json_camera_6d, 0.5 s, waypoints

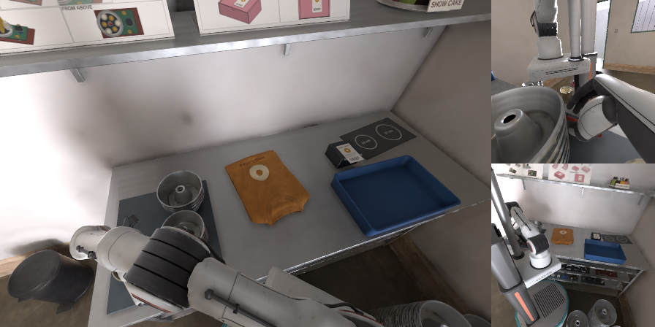R -195 364 653, 63 33 70, 48 55 -69, 28, tips 21 42 176, 33 91 178, 9 91 178, -14 57 94, -30 56 84. Base. Head 26 50. Camera 1645, 0 -64 -77
{"arm": {"position": [-0.195, 0.364, 0.653], "rotation": [0.613, -0.768, -0.185, 0.478, 0.547, -0.687], "gripper": 0.028, "thumb": [0.021, 0.042, 0.176], "index": [0.033, 0.091, 0.178], "middle": [0.009, 0.091, 0.178], "ring": [-0.014, 0.057, 0.094], "little": [-0.030, 0.056, 0.084]}, "base": [0.000, 0.000, 0.000], "head": [0.455, 0.873]}

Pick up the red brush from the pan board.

{"arm": {"position": [-0.196, 0.372, 0.670], "rotation": [0.608, -0.773, -0.183, 0.485, 0.543, -0.685], "gripper": 0.028, "thumb": [0.021, 0.041, 0.177], "index": [0.033, 0.091, 0.178], "middle": [0.009, 0.091, 0.178], "ring": [-0.014, 0.057, 0.093], "little": [-0.030, 0.056, 0.084]}, "base": [0.000, 0.000, 0.000], "head": [0.455, 0.873]}
